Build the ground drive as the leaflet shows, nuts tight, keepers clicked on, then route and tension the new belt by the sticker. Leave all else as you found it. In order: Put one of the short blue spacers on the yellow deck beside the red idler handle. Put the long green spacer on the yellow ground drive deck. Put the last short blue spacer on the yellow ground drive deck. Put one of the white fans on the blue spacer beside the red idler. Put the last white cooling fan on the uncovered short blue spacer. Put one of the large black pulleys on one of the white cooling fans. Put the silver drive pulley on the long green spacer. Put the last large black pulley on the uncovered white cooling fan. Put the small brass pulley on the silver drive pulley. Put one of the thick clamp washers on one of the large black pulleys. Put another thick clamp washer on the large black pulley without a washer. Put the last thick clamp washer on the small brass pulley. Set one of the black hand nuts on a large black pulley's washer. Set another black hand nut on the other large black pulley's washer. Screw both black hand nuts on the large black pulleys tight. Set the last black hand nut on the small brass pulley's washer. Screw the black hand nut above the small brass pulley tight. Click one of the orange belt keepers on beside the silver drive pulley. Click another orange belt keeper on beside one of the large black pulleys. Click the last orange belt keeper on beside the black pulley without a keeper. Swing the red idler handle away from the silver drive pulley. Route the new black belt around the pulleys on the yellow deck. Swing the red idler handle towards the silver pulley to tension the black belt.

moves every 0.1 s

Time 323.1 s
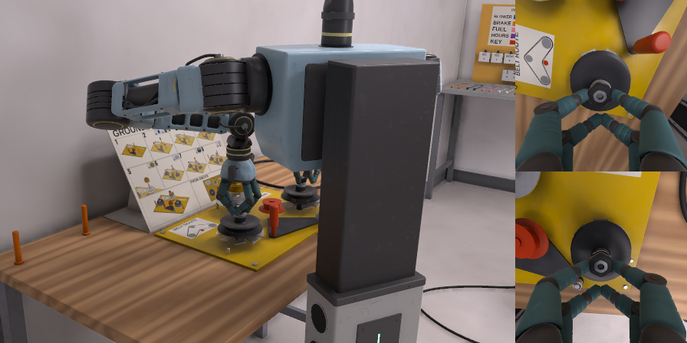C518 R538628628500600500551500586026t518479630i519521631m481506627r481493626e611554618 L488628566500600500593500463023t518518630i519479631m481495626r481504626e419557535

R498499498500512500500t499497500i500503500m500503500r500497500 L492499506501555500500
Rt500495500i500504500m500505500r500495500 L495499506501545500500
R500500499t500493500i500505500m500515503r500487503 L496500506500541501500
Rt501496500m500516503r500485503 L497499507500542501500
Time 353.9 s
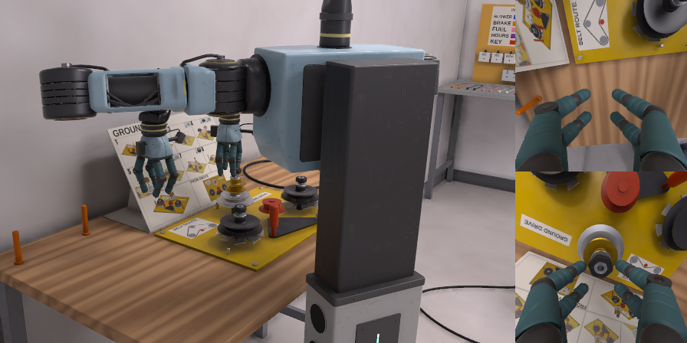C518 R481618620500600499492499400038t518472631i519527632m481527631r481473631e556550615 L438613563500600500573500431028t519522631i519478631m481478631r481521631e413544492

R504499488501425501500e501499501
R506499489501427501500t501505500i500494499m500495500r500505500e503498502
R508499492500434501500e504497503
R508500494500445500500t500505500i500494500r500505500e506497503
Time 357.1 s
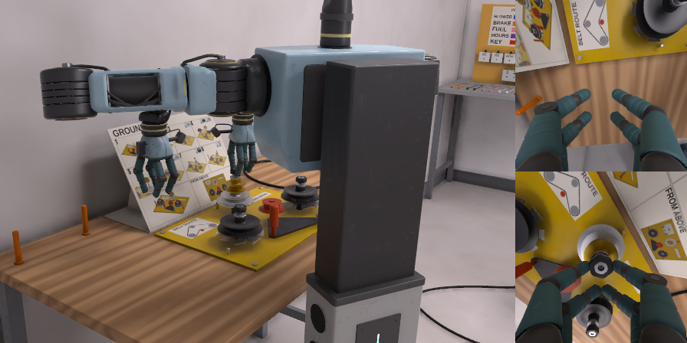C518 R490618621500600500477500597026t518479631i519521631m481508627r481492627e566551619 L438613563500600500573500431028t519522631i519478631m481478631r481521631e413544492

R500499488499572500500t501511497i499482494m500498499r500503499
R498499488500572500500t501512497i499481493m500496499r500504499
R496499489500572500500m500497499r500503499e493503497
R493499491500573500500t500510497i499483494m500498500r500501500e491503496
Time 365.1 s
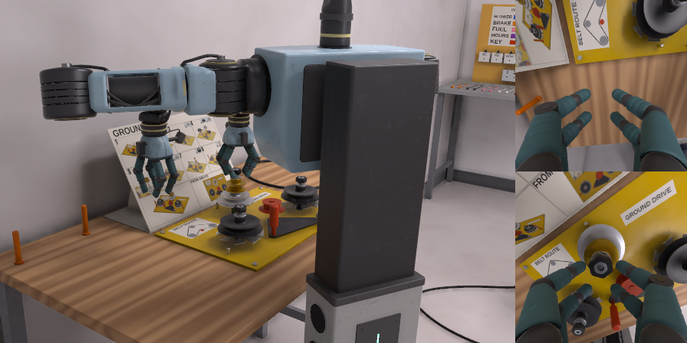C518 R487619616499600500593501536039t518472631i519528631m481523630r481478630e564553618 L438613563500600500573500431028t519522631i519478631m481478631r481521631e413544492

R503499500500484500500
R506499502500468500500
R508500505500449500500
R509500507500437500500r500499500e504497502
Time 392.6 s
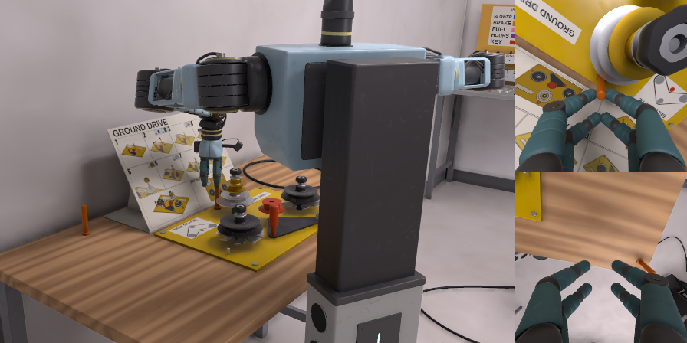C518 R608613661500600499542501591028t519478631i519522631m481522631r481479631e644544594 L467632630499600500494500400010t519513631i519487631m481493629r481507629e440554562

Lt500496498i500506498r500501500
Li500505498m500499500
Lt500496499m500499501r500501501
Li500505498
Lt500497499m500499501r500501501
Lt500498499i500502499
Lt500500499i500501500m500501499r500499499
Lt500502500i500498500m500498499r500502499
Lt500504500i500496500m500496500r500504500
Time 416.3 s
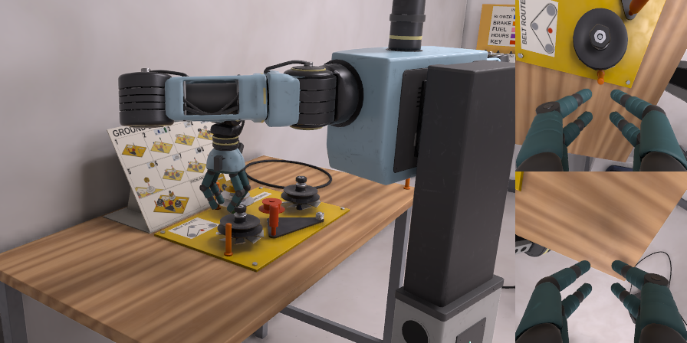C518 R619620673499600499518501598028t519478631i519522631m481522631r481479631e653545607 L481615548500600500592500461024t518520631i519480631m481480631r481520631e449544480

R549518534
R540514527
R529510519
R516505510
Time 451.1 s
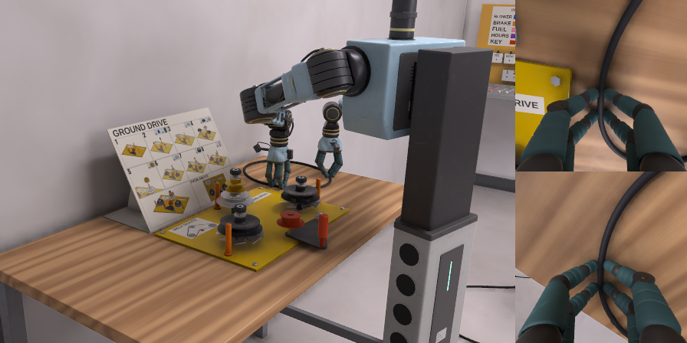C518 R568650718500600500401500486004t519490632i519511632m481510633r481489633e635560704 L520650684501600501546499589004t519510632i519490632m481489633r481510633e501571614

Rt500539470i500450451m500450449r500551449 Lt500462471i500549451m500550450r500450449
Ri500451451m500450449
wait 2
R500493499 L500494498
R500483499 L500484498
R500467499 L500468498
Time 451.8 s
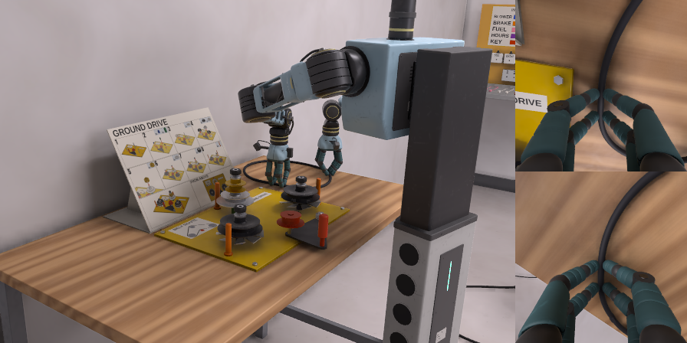C518 R568647718500600500401500486003t519490632i519510632m481509632r481490633e635559704 L520648684500600501546499589003t519510632i519490632m481489633r481509633e500570613

R501455498e510478504 L500455497
R501447497500501500500 L500447497500499500500
R500444497 L499444496
R499443496500502500500 L498443495499498500500
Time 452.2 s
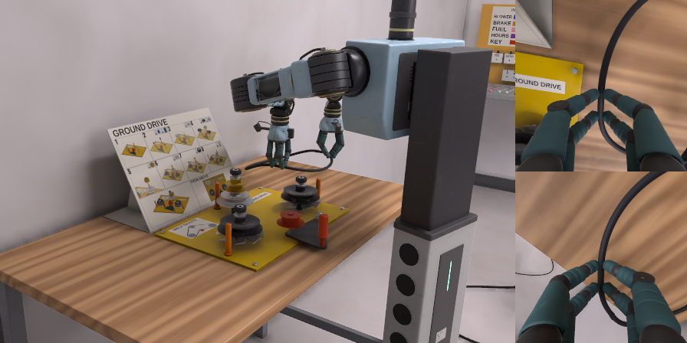C518 R568630717500600500401500487003t519490632i519510632m481509632r481490633e640552705 L520630683500600501545499589003t519510632i519490632m481489633r481509633e494563612

R498443494 L497443493499497500500
R497443492500502500500 L496443490
R496443490 L495444487500497500500
R496444489500502499500 L494444485500497500500
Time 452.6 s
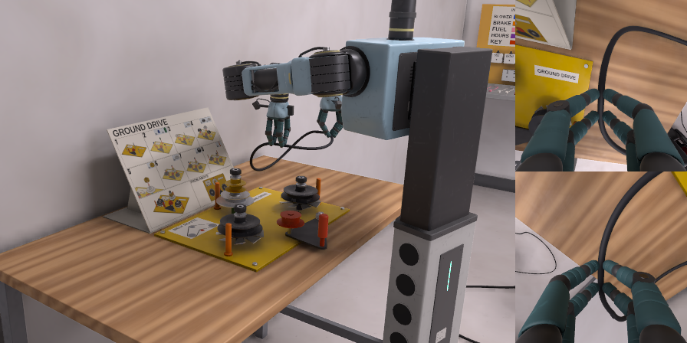C518 R567613716499600500401499489003t519490632i519510632m481509632r481490633e643546705 L519613681500600501542499591003t519510632i519490632m481489633r481509633e489555610

R496445488500502499500e497480501 L493445484500497500500e491485494
R495447487500502499500e494479500 L492447483499497500500e490480490
R495448486500502500500 L492449482499496500500e490477490
R494451484500503500500 L491450479499494500500
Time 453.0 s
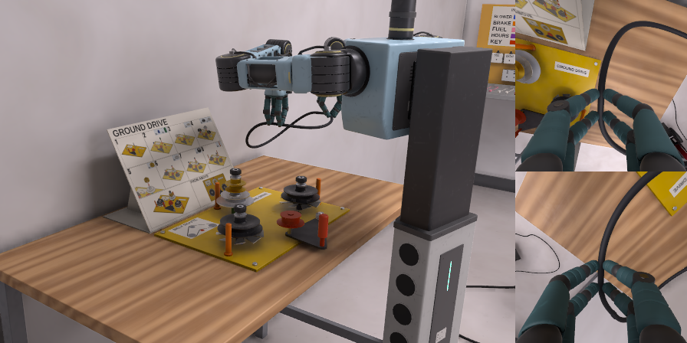C518 R565592711500600501400500492003t519490632i519510632m481509632r481490633e642539705 L516593675500600501538499592003t519510632i519490632m481489633r481509633e485548606

R493452481500504500500 L490452476499493500500
R492454478500505499500 L487454472499492500500e487476479
R490455475499506499500 L485455469500492499500e486472474
R489457473499506500500 L484456465500492499500e486468469
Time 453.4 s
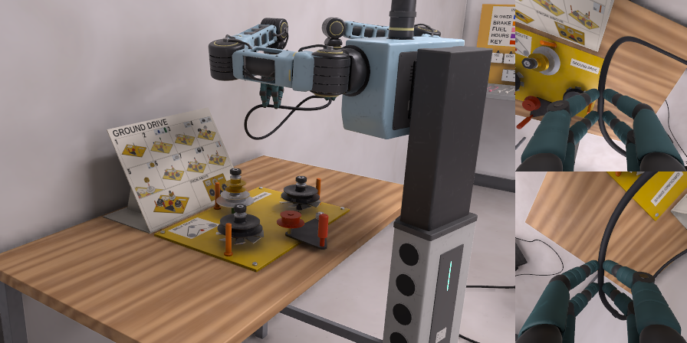C518 R562577704500600500400500498003t519490632i519510632m481509632r481490633e639533705 L512577666500600501530499596003t518510632i519490632m481489633r481509633e480539599

R489457472500505500500 L483457463499492499500e488471468
R489457472500505500500 L483457463499492500500e491469467
R490460473500505500500 L484459464499492500500e494471469
R492466477500504500500 L487466470499493500500e496477473
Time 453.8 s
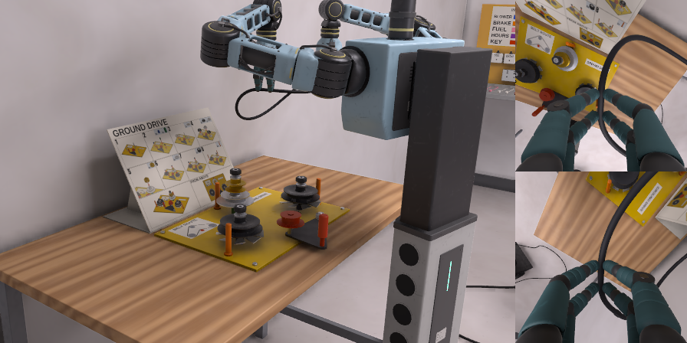C518 R558562695500600501400500504003t519490632i519510632m481509632r481490633e633527704 L506563654500600501521499598003t518510632i519490632m481490633r481509633e476529587

R494475483500503500500 L491474478499495500500e498483479
R497485490 L495485487499497500500e500489489
R499493496
hold
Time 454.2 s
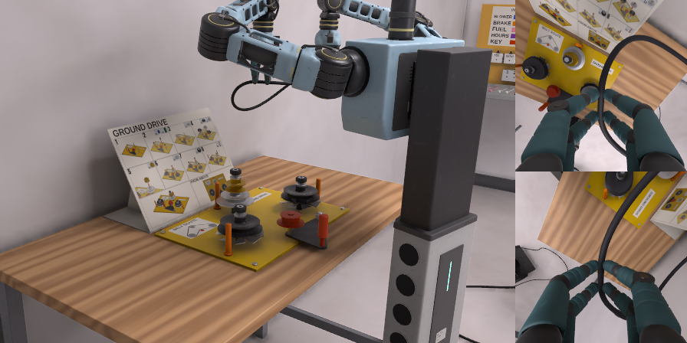C518 R557557692500600500400500506003t519490632i519510632m481509632r481490633e630523704 L503558650500600500517500599003t518510632i519490632m481490633r481509633e476524582

hold
L501499499
hold
hold
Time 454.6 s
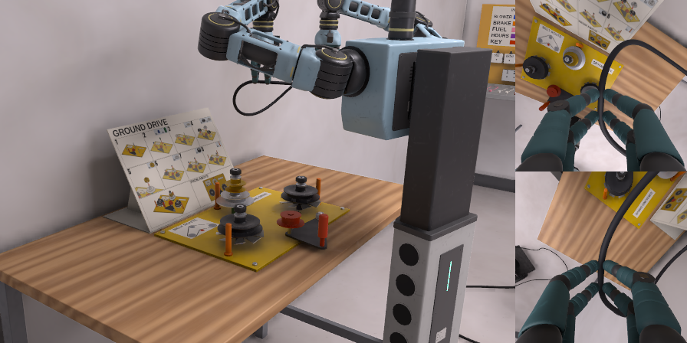C518 R557557692500600500400500506003t519490632i519510632m481509632r481490633e629523704 L504557650500600500517500599003t518510632i519490632m481490633r481509633e476524582

hold
hold
L501500500
hold
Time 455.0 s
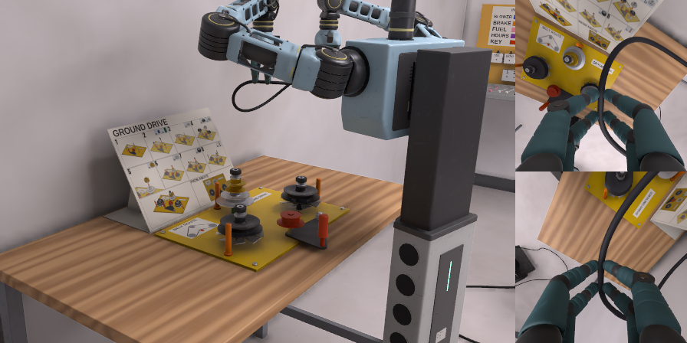C518 R557557692500600500400500506003t519490632i519510632m481509632r481490633e629523704 L504557650500600500517500599003t518510632i519490632m481490633r481509633e476524582

hold
L502499499
hold
hold
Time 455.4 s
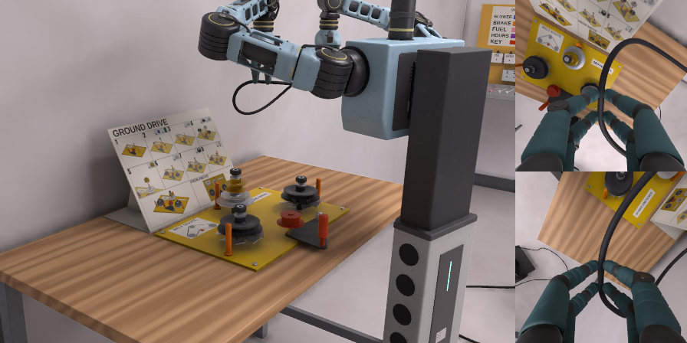C518 R557557692500600500400500506003t519490632i519510632m481509632r481490633e630523704 L504557650500600500517500599003t518510632i519490632m481490633r481509633e476524582

hold
hold
B498503503
B491510512
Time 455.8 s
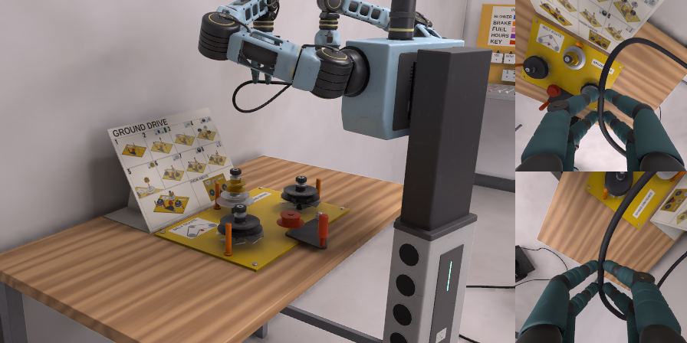C518 R556558692500600500400500505003t519490632i519510632m481509632r481490633e629523703 L503558649500600500516500599003t518510632i519490632m481490633r481509633e476524581

B481521523
B471531534
B464538543
B460541548
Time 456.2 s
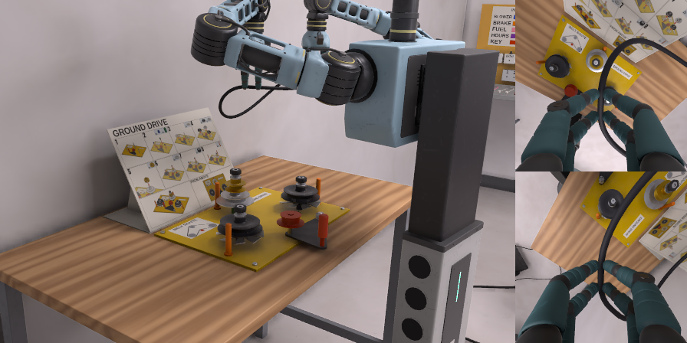C518 R544557671500600500400500496003t519490632i519510632m481509632r481490633e615523689 L496557624500600500507500600003t518510632i519490632m481490633r481509633e474524552

B459542549
L502500503 B461540546
B467534540
B475526531
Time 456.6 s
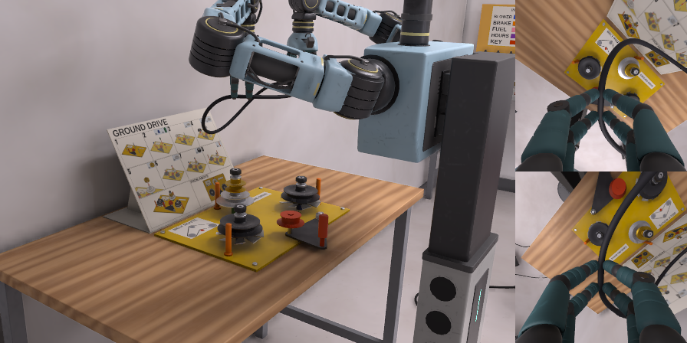C518 R530557635500600501402500481003t519490632i519510632m481509632r481490633e599523667 L489557581500600501492499600003t518510632i519490632m481490633r481509633e478524513

B484517520
hold
hold
hold
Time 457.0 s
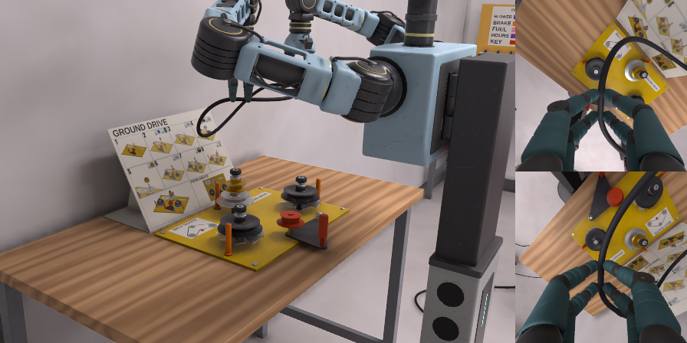C518 R528557631500600500402500479003t519490632i519510632m481509632r481490633e595524661 L488558576500600500490500599003t518510632i519490632m481490633r481509633e480524503

hold
hold
hold
hold
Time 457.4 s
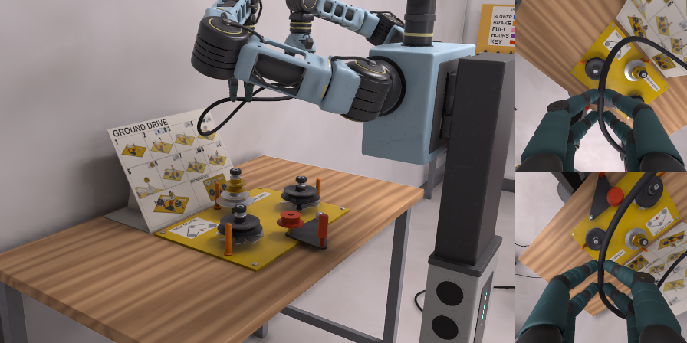C518 R528557630499600500402500479003t519490632i519510632m481509632r481490633e595523662 L489557576500600500490500599003t518510632i519490632m481490633r481509633e480524503

hold
hold
hold
hold
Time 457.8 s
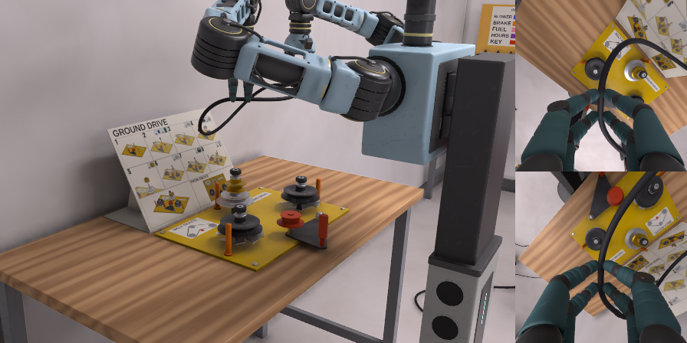C518 R528557631500600500402500479003t519490632i519510632m481509632r481490633e595523661 L488558576500600500490500599003t518510632i519490632m481490633r481509633e480524503

R502499498
hold
hold
hold
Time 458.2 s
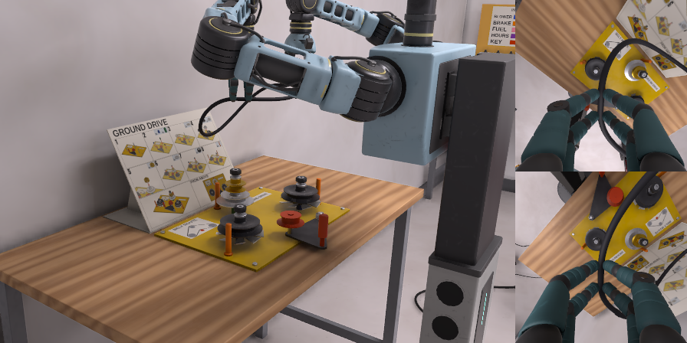C518 R528557631500600500402500479003t519490632i519510632m481509632r481490633e595523661 L488557576500600500490500599003t518510632i519490632m481490633r481509633e480524503

hold
hold
R501499499
hold
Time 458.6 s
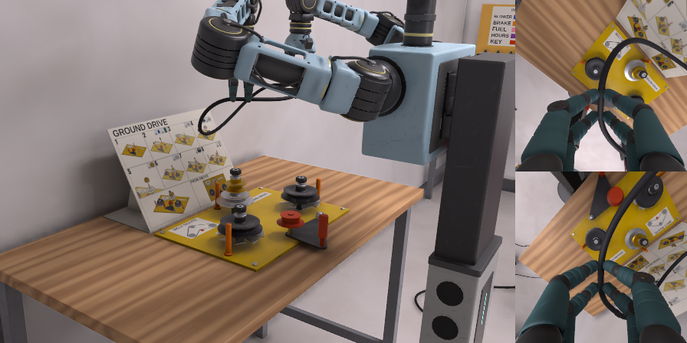C518 R528557631500600500402500479003t519490632i519510632m481509632r481490633e595523661 L488558576500600500490500599003t518510632i519490632m481490633r481509633e480524503

hold
R502504499 L502504499
R503510498 L503510498
R504519497 L504519497
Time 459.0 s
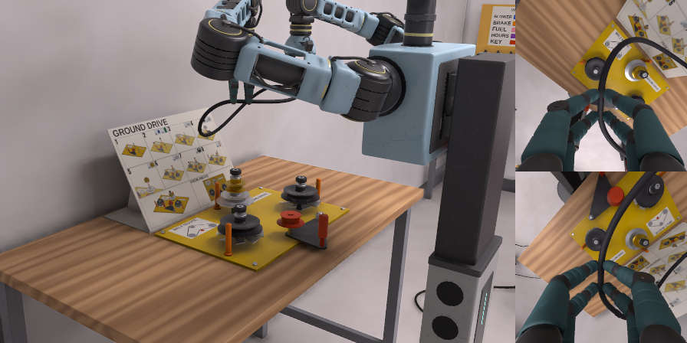C518 R528559630499600500402500479003t519490632i519510632m481509632r481490633e595524662 L489560576500600500490500599003t518510632i519490632m481490633r481509633e480524503

R506526496 L505526496
R507534495 L507534495
R508539495 L508540494
R508543494 L509543494
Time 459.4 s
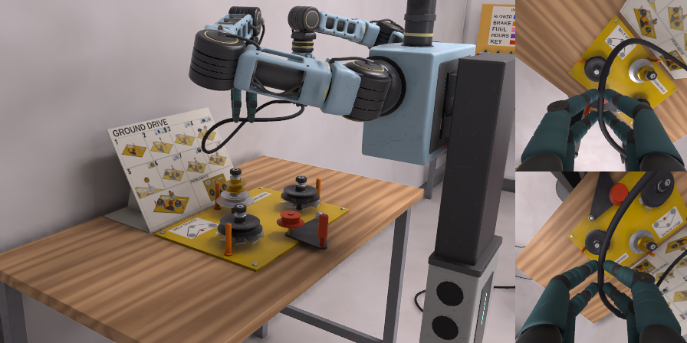C518 R530571629500600500402500479003t519490632i519510632m481509632r481490633e597529663 L491572574500600500490500599003t518510632i519490632m481490633r481509633e478529500

R509544494 L509544494
R508541494e506513504 L508540494
R507535495 L507535495
R506526496 L506527496
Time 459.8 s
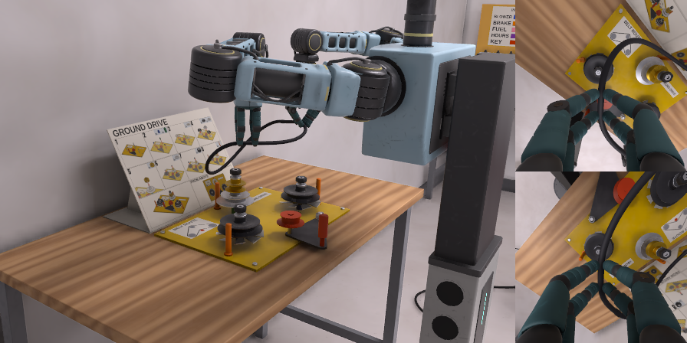C518 R532584627500600500402500479003t519490632i519510632m481509632r481490633e599534665 L493584573500600500490500599003t518510632i519490632m481490633r481509633e478535498

R505519497 L504519497
L503511498
R502504499
hold
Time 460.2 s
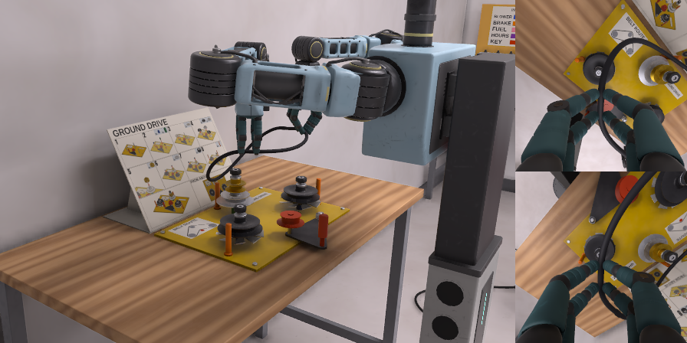C518 R533589627500600500402500479003t519490632i519510632m481509632r481490633e600536665 L494589573500600500490500599003t518510632i519490632m481490633r481509633e477537498

hold
hold
L501499499
R501502499 L501501499
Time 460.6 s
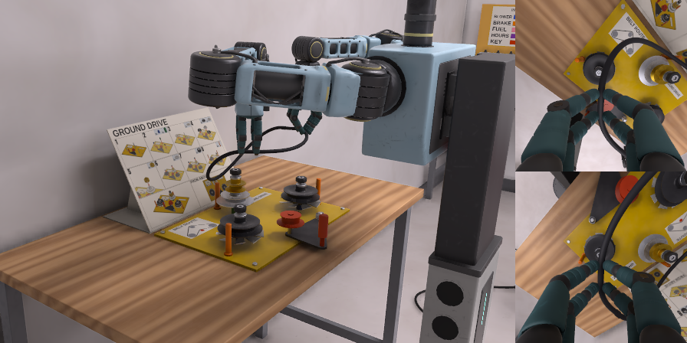C518 R533589627500600500402500479003t519490632i519510632m481509632r481490633e600536665 L494589572500600500490500599003t518510632i519490632m481490633r481509633e477537498

R501506499 L501506499
R501512499 L501512499
R501517499 L501517499
R501520500 L500519500
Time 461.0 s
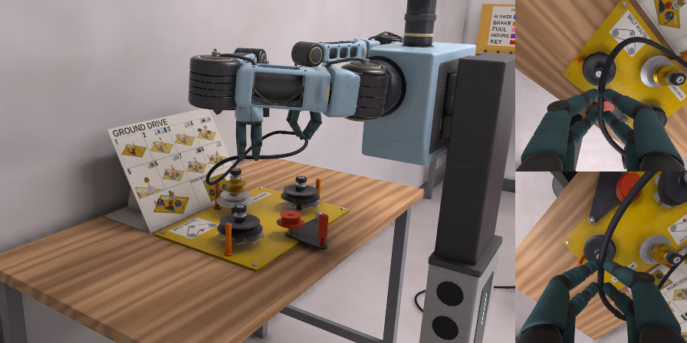C518 R533594627500600500402500479003t519490632i519510632m481509632r481490633e600537665 L494594572500600500490500599003t518510632i519490632m481490633r481509633e477539498

R500519501 L499518500e500503503
R499517501 L499517501e500502503
R498514501e497505500 L499515501e500505501
R499514501 L499514500e500506503
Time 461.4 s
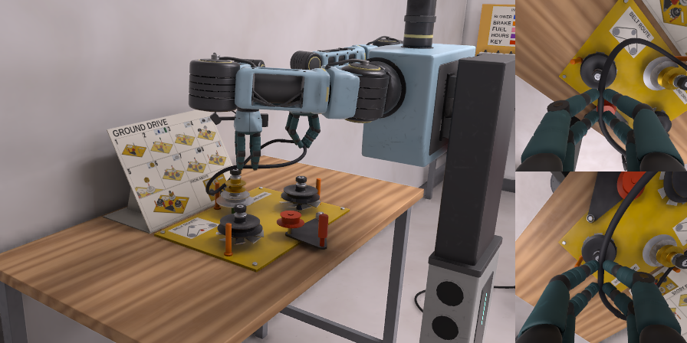C518 R533599627500600500402500479003t519490632i519510632m481509632r481490633e599540665 L493600573500600500490500599003t518510632i519490632m481490633r481509633e477540498

R500514500 L499514500
R500515500 L500515499
R501515500 L501515499
R501514500 L501514499
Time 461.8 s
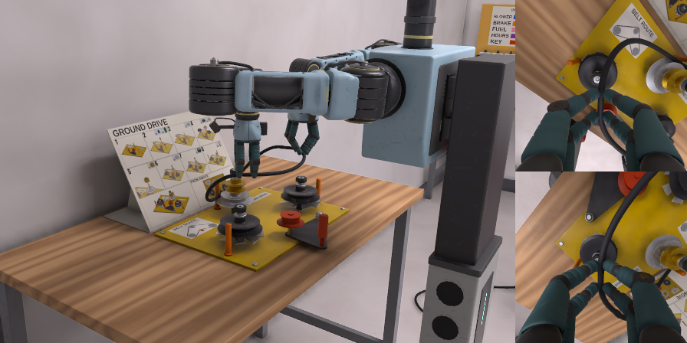C518 R532605628500600500402500479003t519490632i519510632m481509632r481490633e599543665 L493605573500600500490500599003t518510632i519490632m481490633r481509633e477542498

R501512499 L501512499
R501508499 L501508499
hold
L501501500
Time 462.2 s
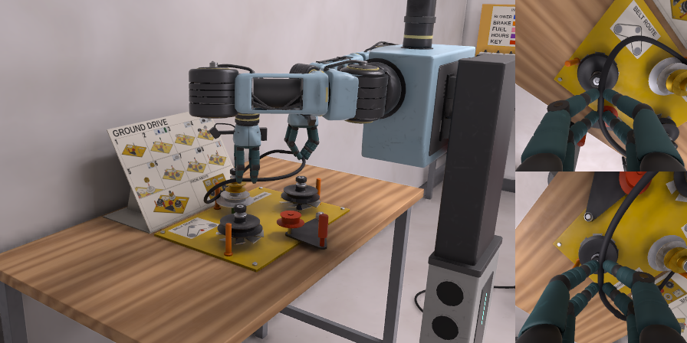C518 R532608628500600500402500479003t519490632i519510632m481509632r481490633e599544665 L493608573500600500490500599003t518510632i519490632m481490633r481509633e477544498

hold
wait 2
R505498496 L505498496
R510497493 L510497493
R515497490499500500500 L515497489500501499500
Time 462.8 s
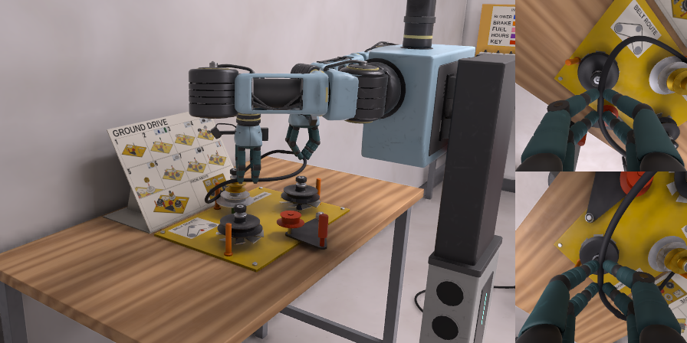C518 R534607627500600500402500479003t519490632i519510632m481509632r481490633e599544665 L494608572500600500490500599003t518510632i519490632m481490633r481509633e477544498

R517497487497499499500 L516497487500502497500
R517498482491497497500 L514498482500505491500
R514500477486495496500 L509500477500508485500
R511502472482494494500 L505502473500510481500
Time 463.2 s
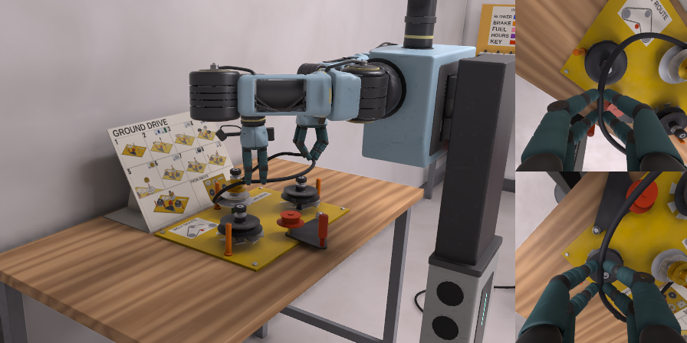C518 R539607621502600492403500476003t519490632i519510632m481509632r481490633e602545666 L499607567508600500495500600003t518510632i519490632m481490633r481509633e478544492

R508504468481494494500 L502503470501512480500
R507507466485493495500 L502506471501512485500
R506512465491492497500 L503511473500513492500
R505520465497490499500 L505519476500513499500
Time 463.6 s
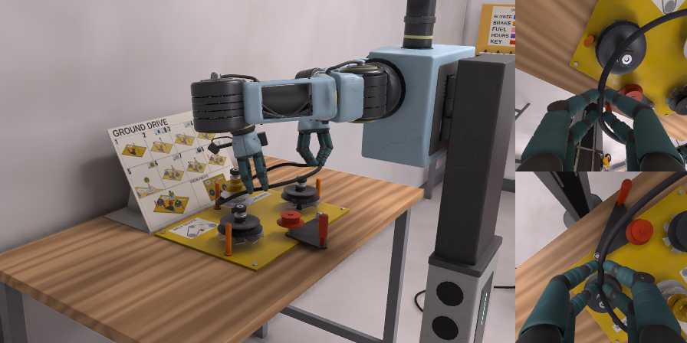C518 R541609611508597475405500469003t519490632i519510632m481509632r481490633e600549665 L499609558526597499507500600003t518510632i519490632m481490632r481509633e480547482

R504527467501490501500e474510491 L506526479500514505500
R502530472504491503500 L504531485501512508500
R501529478506493503500 L502533491502509511500
R500524484506496503500 L499532496502506512500
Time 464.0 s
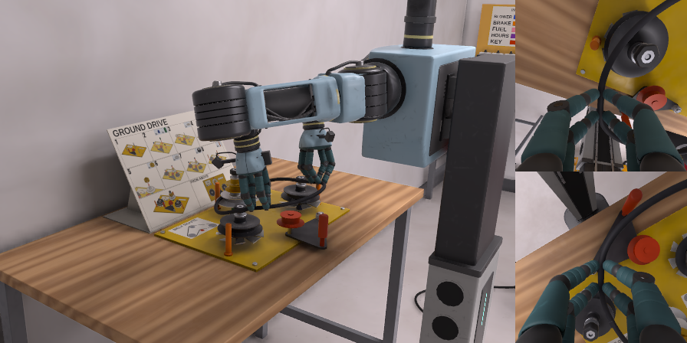C518 R541618600510597478409500459003t519490632i519510632m481509632r481490633e591552662 L500618552521598495522500598003t518510632i519490632m481490632r481509633e481550479

R500519490506498503500 L497531499503503512500
R499513495 L496528501502499510500
R500508498502500502500 L497525501502496508500
R501505498 L498521501501492505500
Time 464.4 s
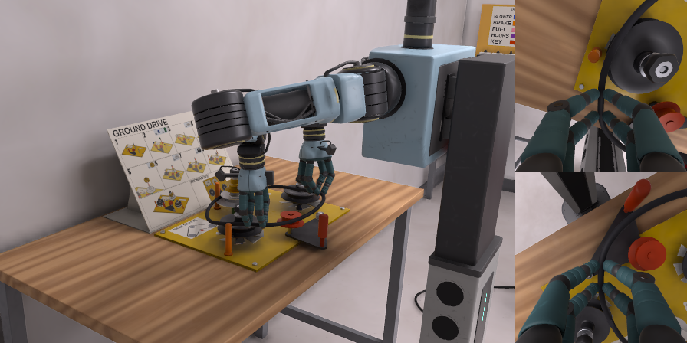C518 R541625597508598484410501457003t519490632i519510632m481509632r481490633e587555661 L498630551507600498524500597003t518510632i519490632m481490633r481509633e482553480

R504503497 L498518500501489503500
R507503495498500499500 L500516499501486503500e500504502
R510502494496501498500 L502514498501484503500e500503502
R511502497494503497500 L503509499501481501500
